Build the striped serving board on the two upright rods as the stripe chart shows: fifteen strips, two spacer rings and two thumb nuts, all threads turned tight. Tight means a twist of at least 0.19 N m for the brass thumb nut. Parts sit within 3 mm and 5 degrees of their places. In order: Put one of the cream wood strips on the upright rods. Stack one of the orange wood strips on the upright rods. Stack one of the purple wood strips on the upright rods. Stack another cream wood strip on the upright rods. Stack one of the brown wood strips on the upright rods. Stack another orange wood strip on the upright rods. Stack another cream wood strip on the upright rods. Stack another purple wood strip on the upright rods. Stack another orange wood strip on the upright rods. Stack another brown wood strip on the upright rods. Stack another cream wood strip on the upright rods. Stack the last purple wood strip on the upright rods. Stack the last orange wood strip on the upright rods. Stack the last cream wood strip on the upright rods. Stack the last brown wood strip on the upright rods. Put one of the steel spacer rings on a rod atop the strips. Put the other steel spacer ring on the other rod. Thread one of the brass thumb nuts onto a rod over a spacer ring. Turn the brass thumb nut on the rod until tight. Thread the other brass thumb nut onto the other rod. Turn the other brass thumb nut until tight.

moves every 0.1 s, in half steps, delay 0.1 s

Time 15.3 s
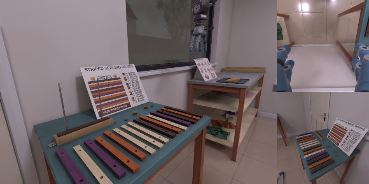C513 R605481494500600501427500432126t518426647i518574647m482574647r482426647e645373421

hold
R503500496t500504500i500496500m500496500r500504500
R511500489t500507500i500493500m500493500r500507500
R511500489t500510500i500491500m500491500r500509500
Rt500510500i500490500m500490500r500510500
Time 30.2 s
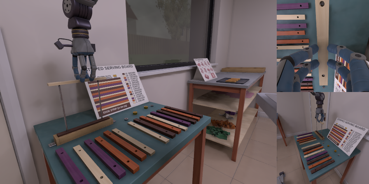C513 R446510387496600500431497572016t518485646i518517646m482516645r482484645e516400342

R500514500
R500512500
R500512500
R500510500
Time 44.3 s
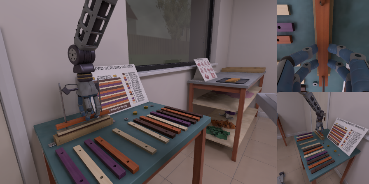C513 R446552387500600500431500572016t518485646i518516646m482516646r482484645e503424350

hold
hold
hold
Rt500515493i500476488m500476488r500523489
Rt500505498i500491497m500491497r500508497
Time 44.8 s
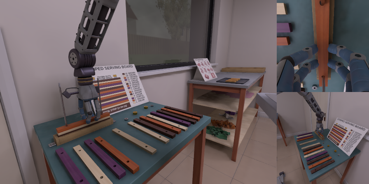C513 R446554387500600500431500572018t518483646i518517646m482517646r482483646e502425350

Rt500499500i500500501m500500501r500500501
Ri500501500m500501500r500499500
R500502500
Rt500500499i500500499m500500499r500500499
Rt500499500i500501500m500501500r500499500
Rt500499500i500501500m500501500r500499500
R500498500t500499500
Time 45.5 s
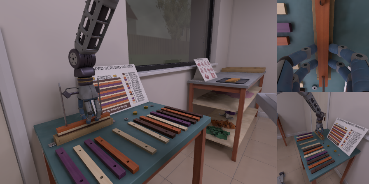C513 R446554387500600500431500572021t518482646i518519646m482519646r482481646e502425350

R500480500
R503460496t500499500
R521452475500502500500m500501500
R538458451500506500500t500499500i500501500r500499500
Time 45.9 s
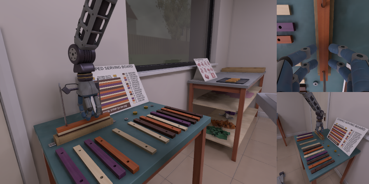C513 R447548386500600500431500572023t518481646i518520646m482519646r482481646e504422349

R538474433500522500500m500501500
R523492428500542500500t500499501r500498501
R507502431500554498500t500499501
R496504438500560498500m500501500
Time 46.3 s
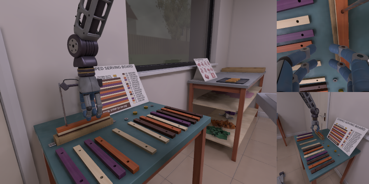C513 R453544372500600501448499585025t518480646i518520646m482520646r482480646e507410342

R490506441500560500500
R490506441500560500500
R488506441500560500500
R488508441498562500500
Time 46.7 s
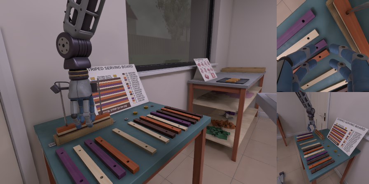C513 R451546358500600501495499600025t518479647i518521646m482521646r482479647e504409333

R490506441500562500500
R491506443500560500500
R490506441500560500500
R491508443500560500500
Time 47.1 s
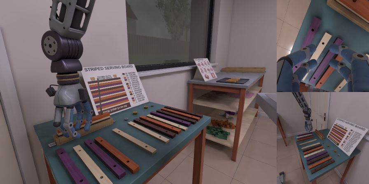C513 R449547347500600500534500594025t518479647i518521646m482521646r482479647e502408328

R491510445500558500500
R492514451500552500500
R494524467500534500500
R498530484500516500500
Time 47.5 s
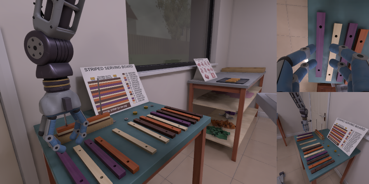C513 R447549335500600500568500574025t518479647i518521646m482521646r482479647e499409321

R499524496
hold
hold
hold
R509512489
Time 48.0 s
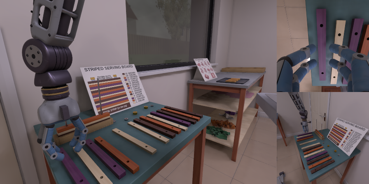C513 R447553334500600500570500571025t518479647i518521646m482521646r482479647e497412321

R519526477
R526536470
R527538472
R519532479
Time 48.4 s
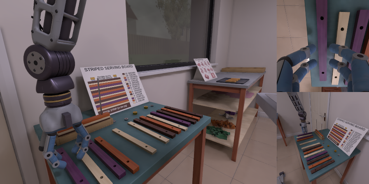C513 R450558331500600500570500571025t518479647i518521646m482521646r482479647e496413319

R509522489
R504518497
R502516500
R500510500
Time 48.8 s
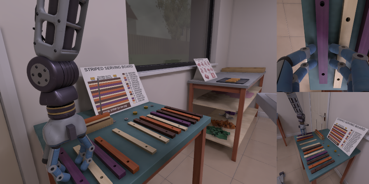C513 R453563328500600500570500571025t518479647i518521646m482521646r482479647e494416318

hold
Rt500499500
hold
Rt500501500m500499500r500501500
Rt500504500i500496500m500496500r500505500
hold
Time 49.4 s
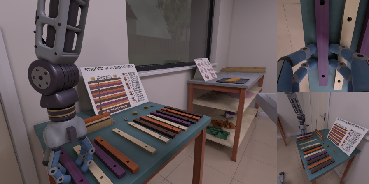C513 R453564328500600500570500571024t518480646i518520646m482521646r482480646e493417318

Rt500504500m500496500
Rt500503499i500496499m500495499r500505499
Rt500512495i500483493m500483493r500518493
Rt500520490i500471486m500472486r500529485
Rt500522489i500469483m500469483r500532482
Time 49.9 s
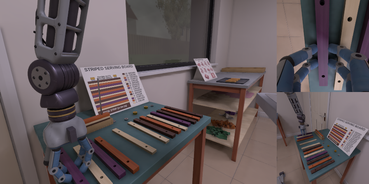C513 R453564328500600500570500571016t518484646i518517646m482516646r482484646e493417318

Ri500469484r500531483
hold
hold
R500480500
R501458504
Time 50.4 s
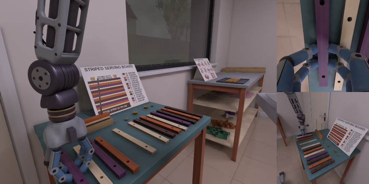C513 R453564328500600500570500571016t518485645i518516645m482516645r482484645e493417318

R498432516500488500500
R494420533500472500500
R492414549500458500500
R492416564498448500500
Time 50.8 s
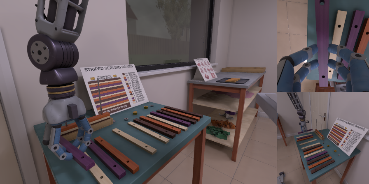C513 R452549332500600500560500580016t518485645i518516645m482516645r482484645e499408319

R491418570498442500500
R491418570500440498500
R491418570502440500500
R491418570500440500500
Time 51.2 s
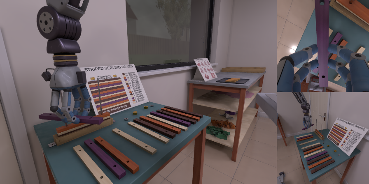C513 R451532347500600500521500598016t518485645i518516645m482516645r482484645e508399325

R491420570500442500500
R491420570500442500500
R491420570500440500500
R491424572500440500500
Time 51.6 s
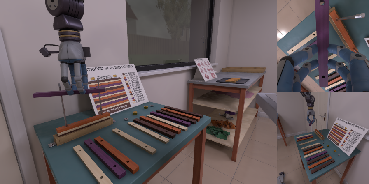C513 R449514362500600500478500598016t518485645i518516645m482516645r482484645e515394329

R490432580500440500500
R489444586500444500500
R489478582500454500500
R491508570500466500500
